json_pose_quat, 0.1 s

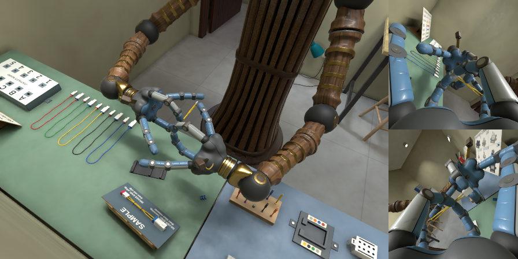R 735 -56 1020, 0 100 0, 0 0 -100, 0, tips 0 -8 163, 133 0 168, 0 9 163, -132 0 168. L 782 -61 1020, -7 -99 9, 3 9 100, 10, tips 0 15 163, 132 0 168, 1 -15 162, -137 0 164. Base. Camera 1151 198 1577, -57 -29 -77, -51 86 6
{"right": {"position": [0.735, -0.056, 1.020], "rotation": [0.707, -0.707, -0.002, 0.001], "gripper": 0.000, "thumb": [0.000, -0.008, 0.163], "index": [0.133, 0.000, 0.168], "middle": [0.000, 0.009, 0.163], "ring": [-0.132, 0.000, 0.168]}, "left": {"position": [0.782, -0.061, 1.020], "rotation": [0.737, 0.675, -0.017, -0.035], "gripper": 0.010, "thumb": [0.000, 0.015, 0.163], "index": [0.132, 0.000, 0.168], "middle": [0.001, -0.015, 0.162], "ring": [-0.137, 0.000, 0.164]}, "base": [0.000, 0.000, 0.000]}

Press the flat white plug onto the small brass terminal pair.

{"right": {"position": [0.735, -0.057, 1.020], "thumb": [0.000, 0.000, 0.156], "index": [0.131, 0.000, 0.169], "middle": [0.000, -0.001, 0.156], "ring": [-0.131, 0.000, 0.169]}, "left": {"position": [0.781, -0.060, 1.020], "gripper": 0.000, "thumb": [0.000, 0.013, 0.161], "middle": [0.000, -0.012, 0.160], "ring": [-0.134, 0.000, 0.167]}}
